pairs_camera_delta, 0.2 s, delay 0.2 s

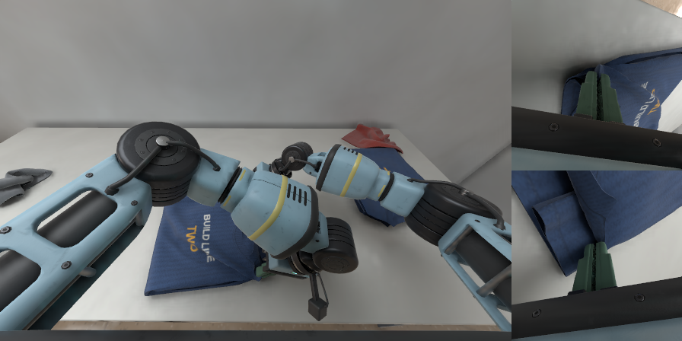R -7 79 597, -58 57 58, -81 -41 -42, 2. L 17 249 431, -57 57 59, -82 -40 -41, 4. Base. Head 0 46. Camera 1315, 0 -70 -72

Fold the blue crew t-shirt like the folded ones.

R: position x=+3 y=-1 z=-1 rotation rx=+0.1 ry=+0.1 rz=+0.0 grip=-2 | L: position x=+0 y=+0 z=+0 rotation rx=+0.0 ry=+0.1 rz=-0.1 grip=-4 | base forward=+0 left=+0 turn_left=+0.0 | head pan=+0.0 tilt=+0.1
